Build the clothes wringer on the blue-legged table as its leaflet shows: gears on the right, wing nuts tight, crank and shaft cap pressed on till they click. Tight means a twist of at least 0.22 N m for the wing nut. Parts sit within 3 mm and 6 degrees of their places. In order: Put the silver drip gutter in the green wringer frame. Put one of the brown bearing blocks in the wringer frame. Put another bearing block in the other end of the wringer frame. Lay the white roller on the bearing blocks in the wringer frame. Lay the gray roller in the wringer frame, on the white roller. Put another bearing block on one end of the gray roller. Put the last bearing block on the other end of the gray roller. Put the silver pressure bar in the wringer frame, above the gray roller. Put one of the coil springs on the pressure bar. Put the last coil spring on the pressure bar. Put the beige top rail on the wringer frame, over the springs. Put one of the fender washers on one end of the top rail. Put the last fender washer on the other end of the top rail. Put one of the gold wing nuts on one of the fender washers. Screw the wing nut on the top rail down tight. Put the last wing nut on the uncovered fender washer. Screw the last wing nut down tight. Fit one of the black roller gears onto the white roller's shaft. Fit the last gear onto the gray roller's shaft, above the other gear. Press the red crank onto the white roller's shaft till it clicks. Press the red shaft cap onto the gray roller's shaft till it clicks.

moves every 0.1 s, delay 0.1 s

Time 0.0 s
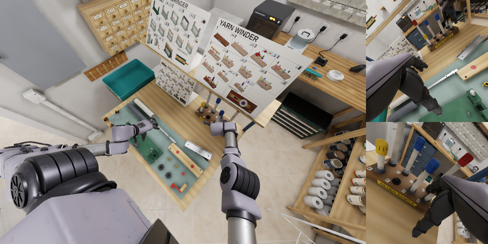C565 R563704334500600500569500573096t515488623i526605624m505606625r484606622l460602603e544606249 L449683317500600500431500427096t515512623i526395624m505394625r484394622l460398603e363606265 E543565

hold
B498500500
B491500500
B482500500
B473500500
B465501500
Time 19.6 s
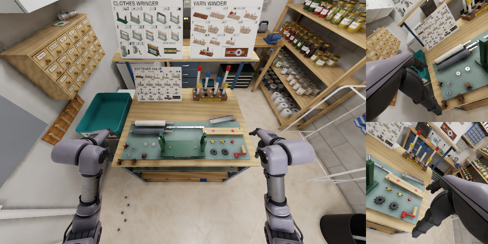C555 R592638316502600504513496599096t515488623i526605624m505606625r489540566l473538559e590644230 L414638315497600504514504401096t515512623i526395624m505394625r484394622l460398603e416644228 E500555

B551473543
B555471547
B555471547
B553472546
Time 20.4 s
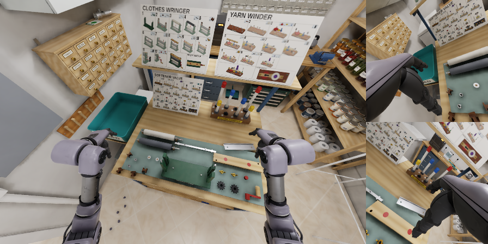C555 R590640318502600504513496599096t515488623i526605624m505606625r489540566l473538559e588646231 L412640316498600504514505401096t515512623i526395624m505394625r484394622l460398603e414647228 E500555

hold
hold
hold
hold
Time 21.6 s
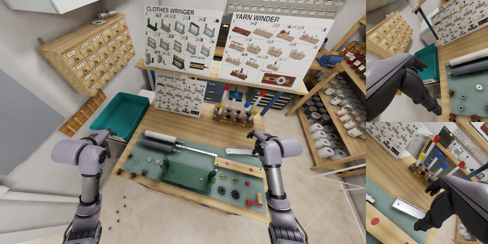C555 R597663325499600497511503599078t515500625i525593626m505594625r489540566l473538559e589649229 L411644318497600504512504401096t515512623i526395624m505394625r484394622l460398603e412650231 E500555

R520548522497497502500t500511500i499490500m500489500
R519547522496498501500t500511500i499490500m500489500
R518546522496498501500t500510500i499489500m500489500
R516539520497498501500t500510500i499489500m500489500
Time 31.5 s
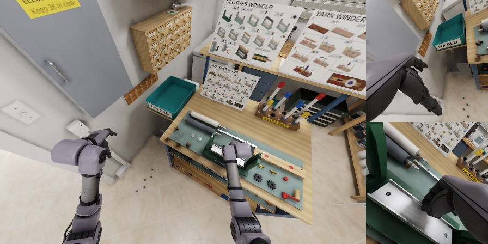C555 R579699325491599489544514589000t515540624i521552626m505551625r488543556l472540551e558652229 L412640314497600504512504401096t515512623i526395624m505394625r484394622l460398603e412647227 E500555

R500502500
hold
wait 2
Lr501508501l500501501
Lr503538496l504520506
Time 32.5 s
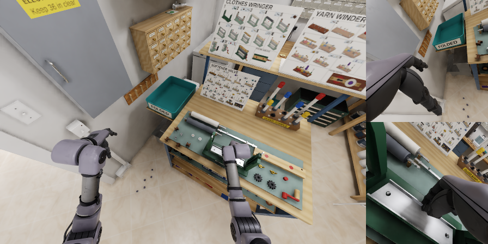C555 R579701325491599489544514589000t515540624i521551625m505551625r488543556l472540551e558652228 L412640314497600504512504401096t515512623i526395624m505394625r489459582l473460587e412647227 E500555

Lr500501493l500500486
Lr500499495l500500496
Rt503520492i499487495m500491496 Lr500499496l500499497
Rt499500500i500499500m500499500
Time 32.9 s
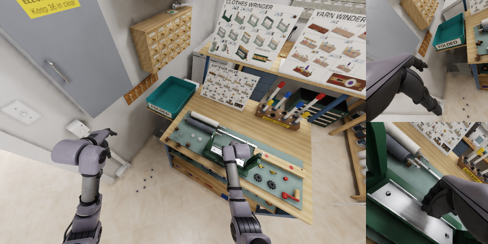C555 R579701325491599489544514589000t515540624i521552625m505551625r488543556l472540551e558652228 L412640314497600504512504401096t515512623i526395624m505394625r489460567l473463561e412647227 E500555

Rt500499500i500501500m500501500
hold
Rt500501499i500501499m500501499
R500501500i500501500m500501500
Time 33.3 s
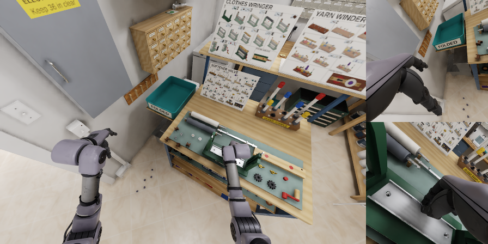C555 R579701325491599489544514589001t515536624i521553626m505552625r488543556l472540551e558652229 L412640314497600504512504401096t515512623i526395624m505394625r489460566l473462560e412647227 E500555

Rt500497499i501506500m500506500
Rt500493500i501510500m500510501r500498505l500498504
Rt500492500m500508500r500499505l500499504
Rt500496501i500504500r500499505l500499504
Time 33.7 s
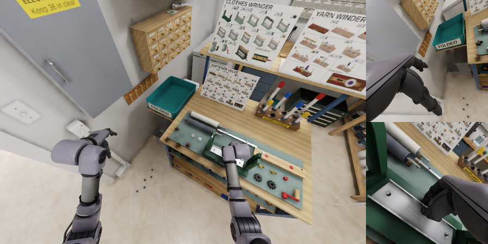C555 R579701325491599489544514589013t515532624i522560625m505560625r488542559l473539553e558652229 L412640314497600504512504401096t515512623i526395624m505394625r489460566l473462560e412647227 E500555

Rt500501501r500499505l500499504
Rr500499505l500499504
R500493501t500502500l500499503
R501482502r500499502
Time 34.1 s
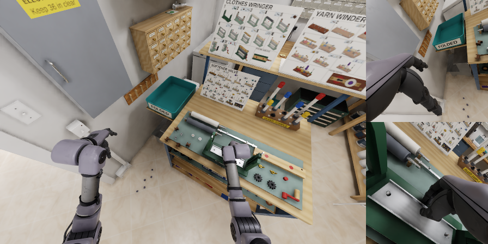C555 R579701325491599489544514589016t515531625i522563625m505562625r489541565l473538558e558652229 L412640314497600504512504401096t515512623i526395624m505394625r489460566l473462560e412647227 E500555

R503471502
R505464501501499499500
R506458497502496499500
R508455491503494498500
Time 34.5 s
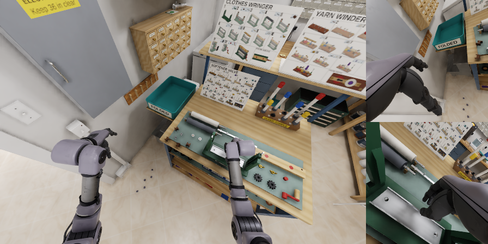C555 R580688325492599490543513589016t515531624i522563625m505562625r489540566l473538559e559651230 L412640314497600504512504401096t515512623i526395624m505394625r489460566l473462560e412647227 E500555

R509455487504492497500
R509455485504491497500
R509454485504491498500
R510454485504492498500
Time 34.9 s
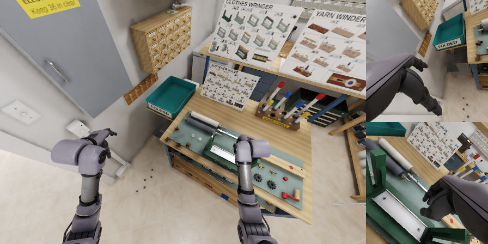C555 R584669320497600495533505594016t515531624i522563625m505562625r489540566l473538559e564652227 L412640314498600504512504401096t515512623i526395624m505394625r489460566l473462560e412647227 E500555

R510453484504491497500
R510454484504491497500
R509457486504492498500
R508464488503493498500
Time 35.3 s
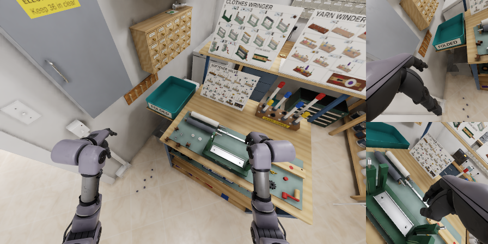C555 R588649314501600502521498598016t515531624i522563625m505562625r489540566l473538559e576650225 L412640314498600504512504401096t515512623i526395624m505394625r489460566l473462560e412647227 E500555

R505475492502495499500
hold
hold
hold
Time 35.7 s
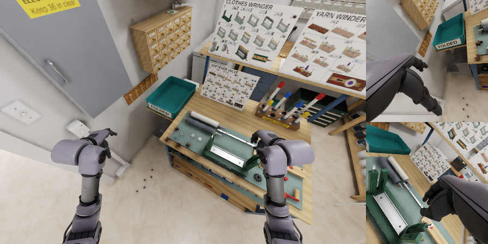C555 R589641311503600505515495599016t515531624i522563625m505562625r489540566l473538559e586647224 L412640314498600504512504401096t515512623i526395624m505394625r489460566l473462560e412647227 E500555

R500500500
hold
R501499500
hold
hold
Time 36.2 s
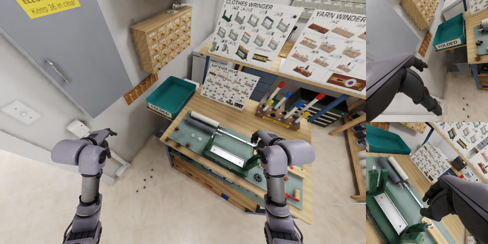C555 R590640311502600505515495599016t515531624i522563625m505562625r489540566l473538559e586647224 L412640314497600504512504401096t515512623i526395624m505394625r489460566l473462560e412647227 E500555

hold
B500499499
B499494492
B496485479
R502500500 B492474464
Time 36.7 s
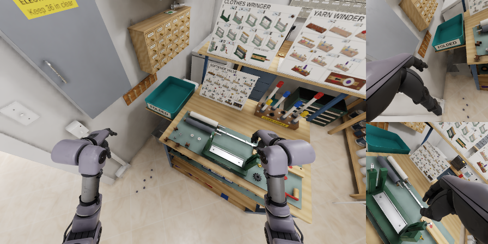C556 R595639314502600505515495599016t515531624i522563625m505562625r489540566l473538559e591645228 L417639317497600504512504401096t515512623i526395624m505394625r489460566l473462560e417645230 E500555

B488464451
B485456439
B483449429
B481445425
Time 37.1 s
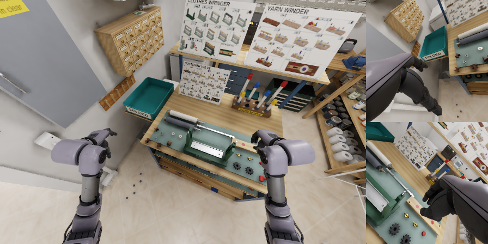C555 R595640312502600505516495599016t515531624i522563625m505562625r489540566l473538559e587646228 L417640316497600504511504401096t515512623i526395624m505394625r489460566l473462560e413646228 E500555

B481445424
B481447425
B483452432
B485457441
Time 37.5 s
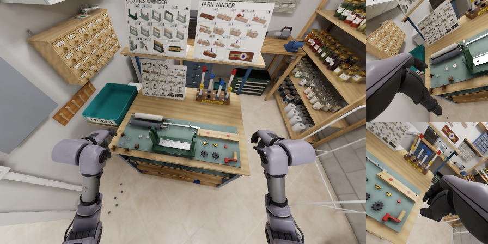C555 R596639312502600505516495599016t515531624i522563625m505562625r489540566l473538559e588646227 L418639316497600504511504401096t515512623i526395624m505394625r489460566l473462560e414646228 E500555

B488464451
B492475465
B496487481
hold
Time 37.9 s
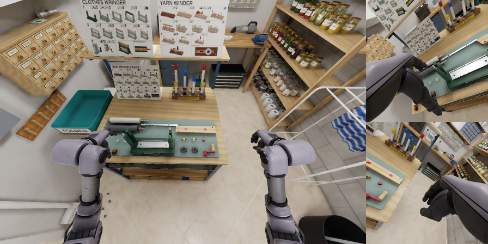C555 R589637312502600505514495599016t515531624i522563625m505562625r489540566l473538559e586643225 L412637313497600504513504401096t515512623i526395624m505394625r489460566l473462560e412644226 E500555

hold
hold
hold
hold
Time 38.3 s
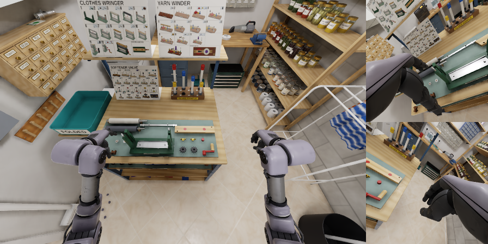C555 R589644312502600505514495599016t515531624i522563625m505562625r489540566l473538559e588650225 L412644311497600504514504401096t515512623i526395624m505394625r489460566l473462560e414650224 E500555

hold
L496507500502495498500t500499500i500501500m500501500
L491515501504490496500t500496501i500504501m500505500
L488520500506486494500t500493501i499507501m500508500
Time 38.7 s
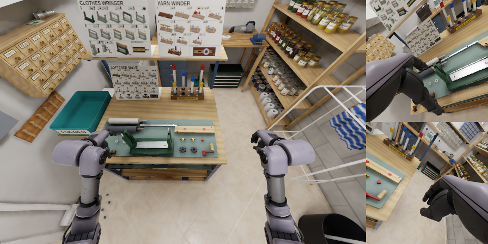C555 R590644312502600505514495599016t515531624i522563625m505562625r489540566l473538559e588650225 L411646311499600506518506402096t515511623i526396625m505394625r489460566l473462560e413650223 E500555

L487522501507484494500t500490501i499509501m500510500
L487523501507484494500t500489500i499510500m500510500
L487523501507484494500t500489500i499510500m500511500
L486523501508484494500t500490500i499510500m500511500
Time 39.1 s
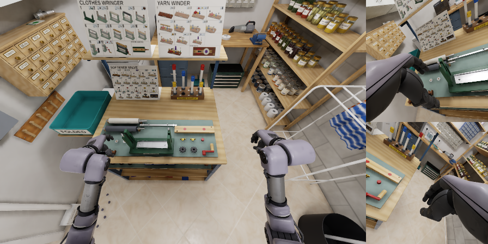C555 R590644312502600505514495599016t515531624i522563625m505562625r489540566l473538559e588650225 L405655312506599515540512409076t515499624i525408626m505407625r489460566l473462560e411652213 E500555

L487523501508483494500t500490500i499510500m500511500
L487523501507483494500t500489500i499510500m500510500
L487524501507484493500t500489500i499510500m500510500
L487524501507484494500t500495500i500502500m500502500l500500499
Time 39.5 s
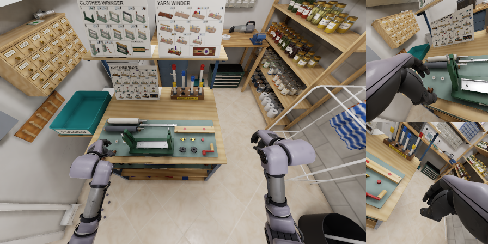C555 R590644312502600505514495599016t515531624i522563625m505562625r489540566l473538559e588650225 L400664313510596527562516423050t515486624i523421626m505421625r489460566l473462560e412653205 E500555

L487524501507483494500t501482497i499509498m500509498r500500498l500500498
L488524501507483494500t500501500i500503500m500503500r500501500l500500499
L487523501507484494500t499501500r500500501l500500501
L487523501507484494500r500500501l500500501
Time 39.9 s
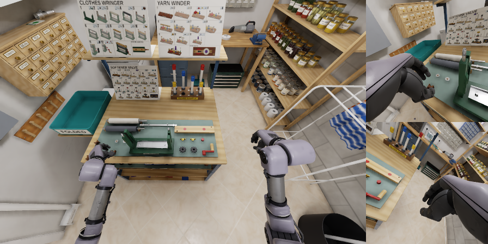C555 R590644312502600505514495599016t515531624i522563625m505562625r489540566l473538559e588650225 L395674314511591539580516442034t516477624i523428625m505428625r489460566l473462559e415655201 E500555

L487523501508483494500
L488524501508483494500
L488524501507483493500
L488523502507483493500
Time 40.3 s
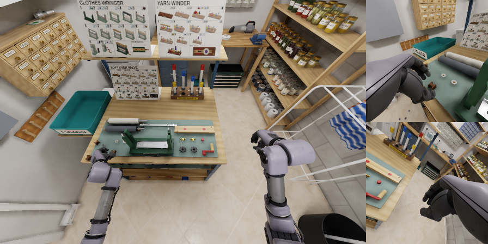C555 R589644312502600505514495599016t515531624i522563625m505562625r489540566l473538559e588650225 L389684315508586551593513464037t515479624i523427626m505427625r489460566l473462559e418656200 E500555

L487522502507484494500
L487523501507484494500
L488523501507483494500
L490521501506485494500
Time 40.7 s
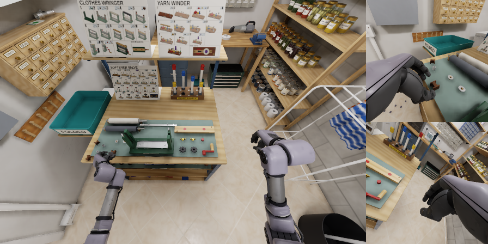C555 R589644312502600505514495599016t515531624i522563625m505562625r489540566l473538559e588650225 L384693316503580560599506488037t515479624i523427626m505427625r489460566l473462559e421656203 E500555

L491518502506487495500
L494511501503492497500
L498504500501497499500
hold
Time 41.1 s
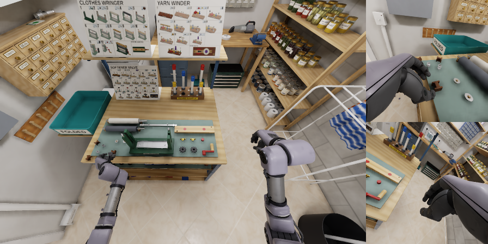C555 R589644312502600505514495599016t515531624i522563625m505562625r489540566l473538559e588650225 L380699317498576565600500503037t515479624i523427626m505427625r489460566l473462559e423657206 E500555

hold
hold
hold
L499500500
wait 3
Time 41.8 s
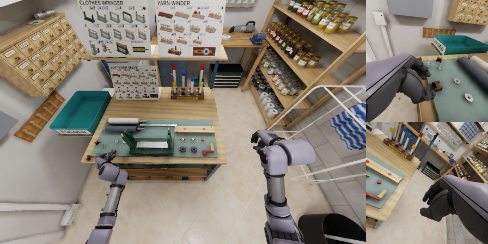C555 R589644312502600505514495599016t515531624i522563625m505562625r489540566l473538559e588650225 L380699317498576565600500503037t515479624i523427626m505427625r489460566l473462559e423657206 E500555

L497503510
L495508520500499500500
L495512523
L497516518
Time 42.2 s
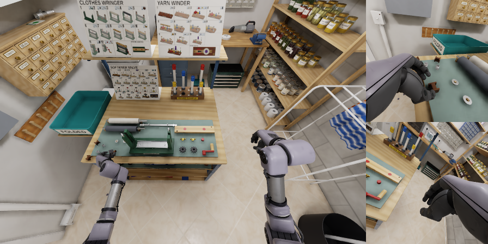C555 R589644312502600505514495599016t515531624i522563625m505562625r489540566l473538559e588650225 L379701322497575566600500504037t515479624i523427626m505427625r489460566l473462559e423656211 E500555

L498519509
L499518503
L500511499
hold
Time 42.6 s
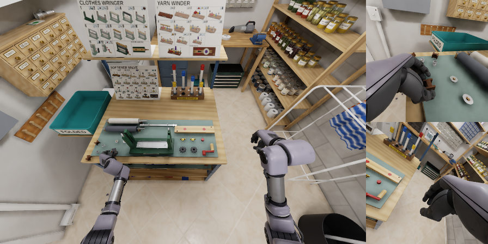C555 R589644312502600505514495599016t515531624i522563625m505562625r489540566l473538559e588650225 L378708325498576565600500504037t515479624i523427626m505427625r489460566l473462559e424655218 E500555

L500501499
Lm500499500
Lt500499500i500503499m500501500
Lt500496500i499507499m500505500
Li499506500
Lt500496500m500505500
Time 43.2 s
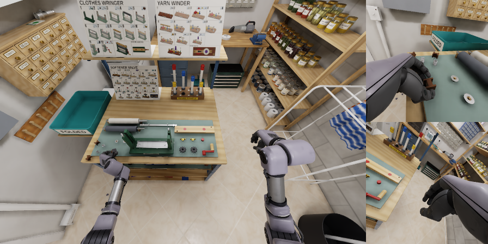C555 R589644312502600505514495599016t515531624i522563625m505562625r489540566l473538559e588650225 L378709325497576565600500504032t515477624i522432625m505428625r489460566l473462559e425655218 E500555

L501501500t500497500i500504500m500505500
Lt500497501i499505500m500506500
Lt500500501i500503500
Lt500502500i500500499m500507499
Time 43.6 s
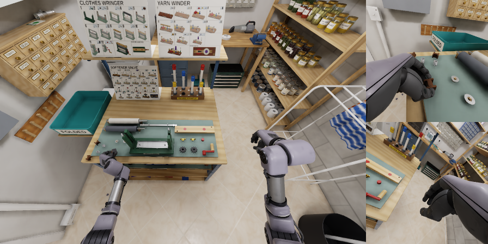C555 R589644312502600505514495599016t515531624i522563625m505562625r489540566l473538559e588650225 L378708325497576565600500504027t515475624i522435626m505431626r489460566l473462559e424655218 E500555

Li500500499m500507499
hold
Lt501498500i500499501m500501500
Lt501491499i500501500m500502499r500500499
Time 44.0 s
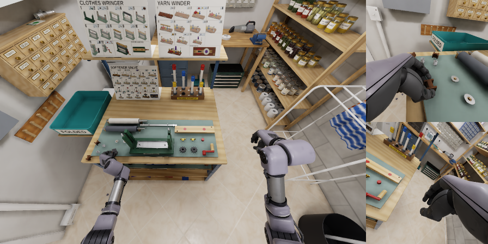C555 R589644312502600505514495599016t515531624i522563625m505562625r489540566l473538559e588650225 L378709325497576565600500504027t515477625i522435625m505437626r489460566l473462559e424655218 E500555

Lt501486497i500504499m500505498r500500497l500500497
Lt501485496i499507498m500508497
L501499500r500500497
L501488500t500487497i499508498m500510496r500500497l500500498
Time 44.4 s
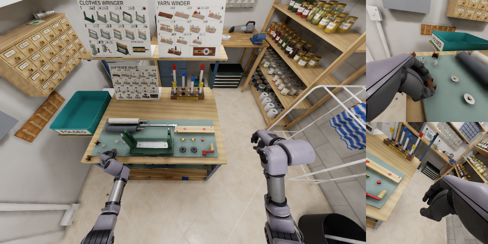C555 R589644312502600505514495599016t515531624i522563625m505562625r489540566l473538559e588650225 L378709325497576565600500504023t515473624i522435625m505436626r489460563l473462557e425655218 E500555

L502473501t500489498i499507499m500509497r500500497l500500498
L505461504t500491498i500505499m500507498r500500497l500500498
L510455507t501489498r500499497l500499498
L515452508t501487497m500507497r500499497l500499498
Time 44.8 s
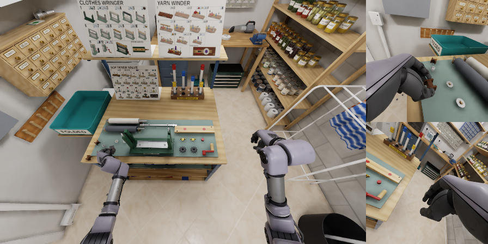C555 R589644312502600505514495599016t515531624i522563625m505562625r489540566l473538559e588650225 L380697326497576565600500504023t515474625i522436625m505437626r489460560l473462554e424656216 E500555

L517450508501501499500t501485496i500505498l500499498
L517448509i500506498m500508496r500499498l500499498
L515449509501502499500
L516451512r500499499l500499499
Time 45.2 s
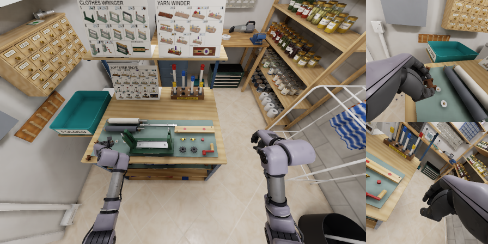C555 R589644312502600505514495599016t515531624i522563625m505562625r489540566l473538559e588650225 L386676329499575566600499503022t515474624i522436625m505437625r488458556l472461552e426656218 E500555

L519451514500501499500m500508497r500499499
L525456516
L531459517t500490498i500504499m500506498r500499500
L537467514499501500500t500488498i500505499m500507498
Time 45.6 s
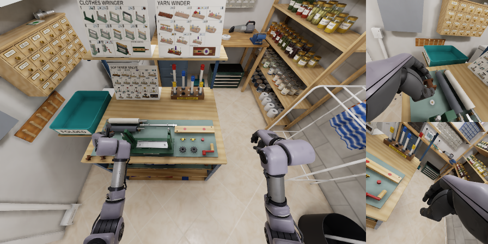C555 R589644312502600505514495599016t515531624i522563625m505562625r489540566l473538559e588650225 L395656335501575566600498502023t515474624i522436625m505437625r488457555l472460551e432654228 E500555

L542476511499502501500t500490498i500504499m500506498
L533501505499502502500t501489497m500507497
L521523500t501487497i500505499m500508497
L508531498500501501500t501489497i500504499m500507497
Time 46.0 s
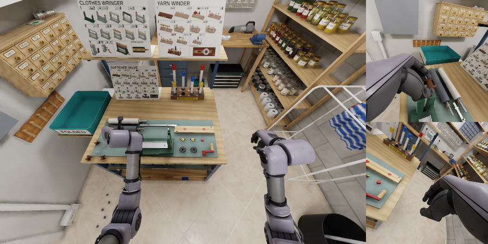C555 R590644312503600505514495599016t515531624i522563625m505562625r489540566l473538559e587650225 L410651339501576565600500499023t514474624i522436625m505437626r488457556l472460551e447652236 E500555

L502526499
L500516500
hold
L499501500
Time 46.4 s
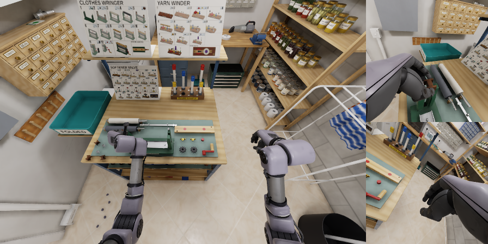C555 R590644312502600505514495599016t515531624i522563625m505562625r489540566l473538559e588650225 L411660338501576565600500499023t514474624i522436625m505437625r488457556l472460551e449654231 E500555

hold
hold
hold
L500500499500501501500
L500500499500502502500
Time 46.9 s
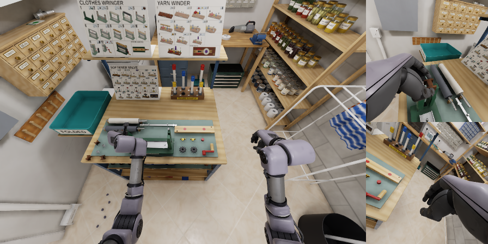C555 R590644312502600505514495599016t515531624i522563625m505562625r489540566l473538559e588650225 L411660338501576565600500499023t514474624i522436625m505437625r488457556l472460551e449654231 E500555

L500502499
L500505499
L500506500
L500506500
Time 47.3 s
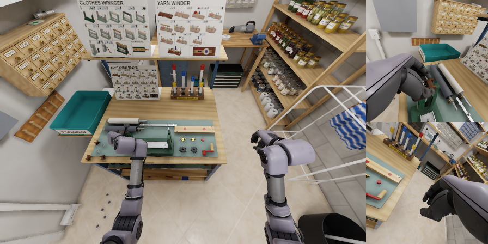C555 R590644312502600505514495599016t515531624i522563625m505562625r489540566l473538559e588650225 L411661338501576565600502497023t514474624i522436625m505437625r488457556l472460551e449654230 E500555

hold
L500502500
hold
hold
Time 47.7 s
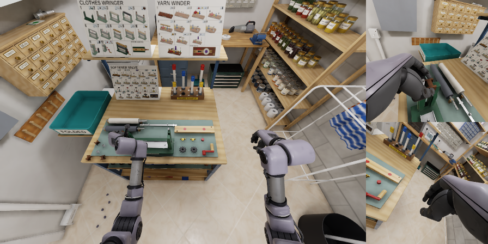C555 R589644312502600505514495599016t515531624i522563625m505562625r489540566l473538559e588650225 L411662338501576565600502497023t515474624i522436625m505437625r488457556l472460551e449654230 E500555

L500511500
L500524500
L500532499
L500535499
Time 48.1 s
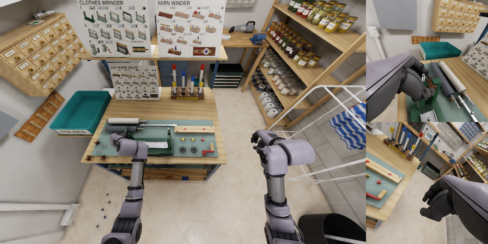C555 R590644312502600505514495599016t515531624i522563625m505562625r489540566l473538559e588650225 L411669338501576565600502497023t515474624i522436625m505437625r488457556l472460551e448655228 E500555

L500535500
L500536500
L500535500
L500534499
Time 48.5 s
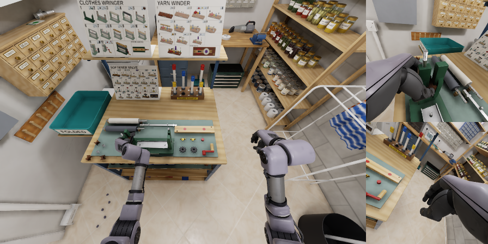C555 R590644312502600505514495599016t515531624i522563625m505562625r489540566l473538559e588650225 L411683338501576565600502497023t515474624i522436625m505437625r488457556l472460551e447656226 E500555

L500528499
L500520500
L500511500t500488497i500505498
Lt500490498i500504499m500506498
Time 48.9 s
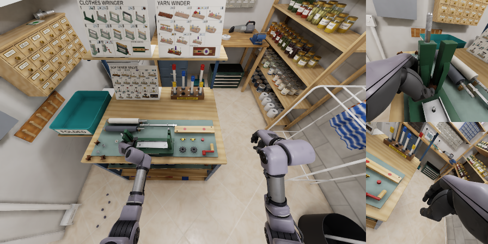C555 R589644312502600505514495599016t515531624i522563625m505562625r489540566l473538559e588650225 L411694338501576565600502497023t515474624i522436625m505437625r488457556l472460551e446656225 E500555

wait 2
Lt500495499i500502499m500503499
Lt500499500i500500499m500501500
Lt500501500i500499500m500499500
hold
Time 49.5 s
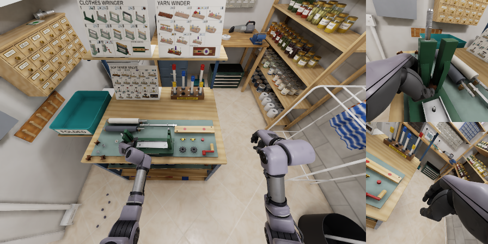C555 R589644312502600505514495599016t515531624i522563625m505562625r489540566l473538559e588650225 L411694338501576565600502497024t514475624i522436625m505436626r488457556l472460551e446656225 E500555

Lt500501499i500499500m500499499
Lt500501500i500499500m500499500
Lt500504500i500496500m500496500
Lt500503500m500496500r500501501l500500501
